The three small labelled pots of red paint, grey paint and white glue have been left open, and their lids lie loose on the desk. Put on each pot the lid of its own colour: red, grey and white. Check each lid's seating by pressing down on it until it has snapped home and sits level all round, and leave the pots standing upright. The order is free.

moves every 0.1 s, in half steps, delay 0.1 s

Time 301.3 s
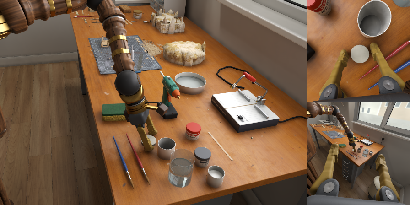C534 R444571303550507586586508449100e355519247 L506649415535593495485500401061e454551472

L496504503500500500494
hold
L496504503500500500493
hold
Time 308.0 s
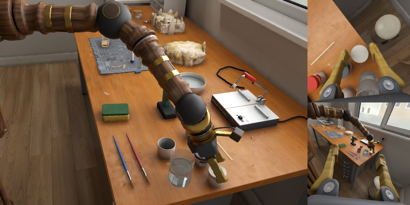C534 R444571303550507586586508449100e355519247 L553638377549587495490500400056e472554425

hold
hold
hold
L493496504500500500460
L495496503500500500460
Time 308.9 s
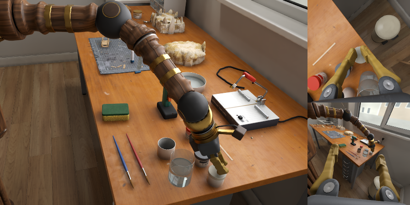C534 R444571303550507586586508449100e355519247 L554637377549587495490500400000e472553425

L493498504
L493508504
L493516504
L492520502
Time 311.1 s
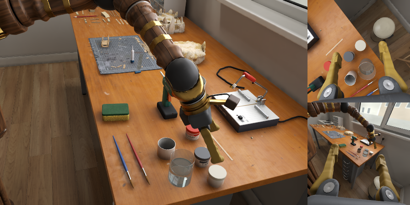C534 R444571303550507586586508449100e355519247 L545615378550586495490500401100e468537435

hold
L491490504
hold
hold
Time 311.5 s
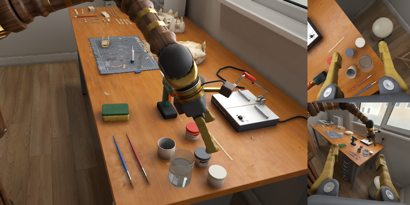C534 R444571303550507586586508449100e355519247 L542609378550587495490500400100e466533439

hold
L496498503
hold
hold
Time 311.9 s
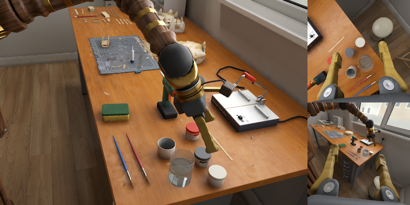C534 R444571303550507586586508449100e355519247 L542609378550587495490500400100e466533439

hold
hold
hold
hold
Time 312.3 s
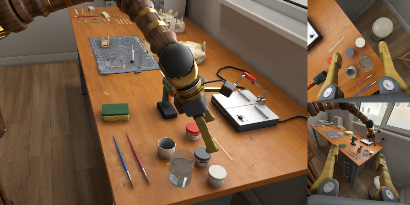C534 R444571303550507586586508449100e355519247 L542609378550587495490500400100e466533439

done
